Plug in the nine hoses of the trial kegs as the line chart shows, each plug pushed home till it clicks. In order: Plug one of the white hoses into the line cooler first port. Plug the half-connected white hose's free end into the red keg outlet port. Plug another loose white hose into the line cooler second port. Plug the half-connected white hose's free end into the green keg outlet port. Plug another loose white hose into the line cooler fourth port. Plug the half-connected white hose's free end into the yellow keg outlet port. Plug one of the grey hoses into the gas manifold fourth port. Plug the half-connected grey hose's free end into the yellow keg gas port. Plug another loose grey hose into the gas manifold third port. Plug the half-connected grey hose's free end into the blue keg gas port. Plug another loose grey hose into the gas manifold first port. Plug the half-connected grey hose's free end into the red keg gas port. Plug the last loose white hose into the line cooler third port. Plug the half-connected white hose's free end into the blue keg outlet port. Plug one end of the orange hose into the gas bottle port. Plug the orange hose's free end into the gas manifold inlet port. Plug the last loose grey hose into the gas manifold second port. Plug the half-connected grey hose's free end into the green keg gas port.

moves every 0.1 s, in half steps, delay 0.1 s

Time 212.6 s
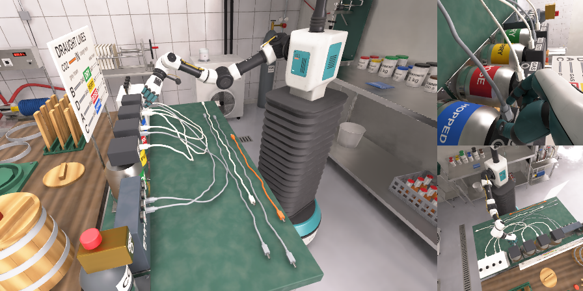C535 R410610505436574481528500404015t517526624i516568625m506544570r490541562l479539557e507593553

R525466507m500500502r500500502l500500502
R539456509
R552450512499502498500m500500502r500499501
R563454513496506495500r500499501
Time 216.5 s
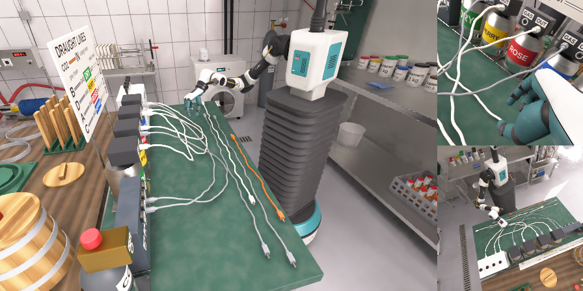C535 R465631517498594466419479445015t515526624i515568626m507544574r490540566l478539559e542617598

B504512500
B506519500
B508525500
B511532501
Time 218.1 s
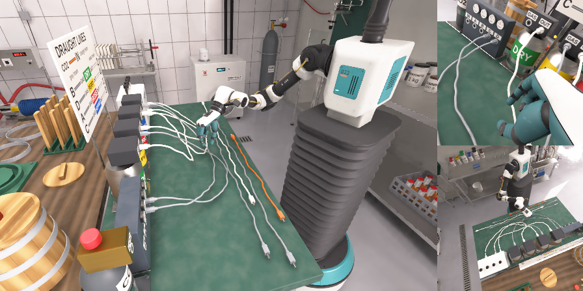C535 R488631444498594466419479445015t515526624i515568626m507544574r490540566l478539559e565617525

B524571501
B523570501
B522568501
B522566501
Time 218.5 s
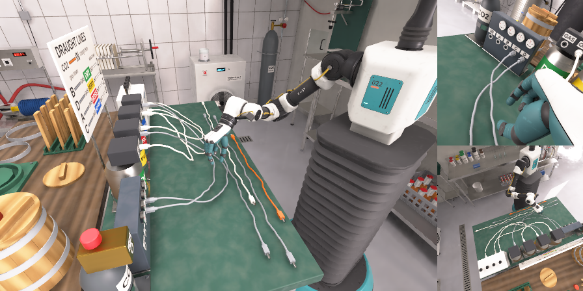C535 R498631413499594466419479445015t515526624i515568626m507544574r490540566l478539559e574617495

B521563501
B520559500
B519555500
B518552501
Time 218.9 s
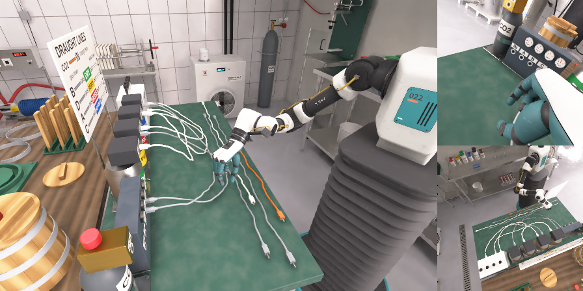C535 R507631386499594466420479444015t515526624i515568626m507544574r490540566l478539559e582617468

B516548501
B513542500
B512536500
B510530501
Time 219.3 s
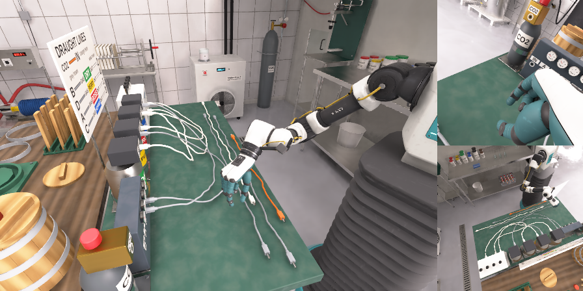C535 R513631365499594466420479444015t515526624i515568626m507544574r490540566l478539559e589617448

B508523501
B506517500
B504511500
hold
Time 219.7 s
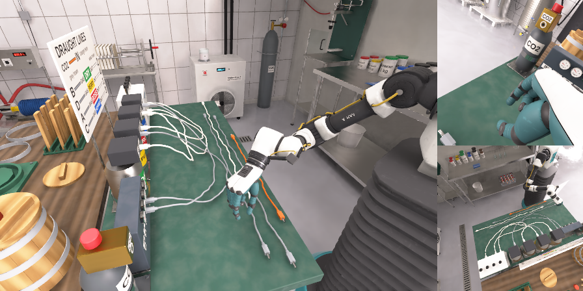C535 R516631354499594466420479444015t515526624i515568626m507544574r490540566l478539559e592617437

hold
hold
hold
hold
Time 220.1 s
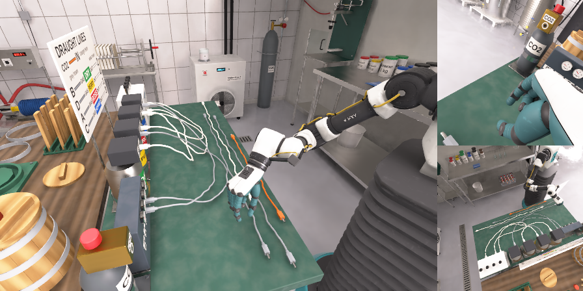C535 R517631354499594466420479444015t515526624i515568626m507544574r490540566l478539559e592617436

hold
R506500498499504496500
R513506502496508493500
R523516505492516488500
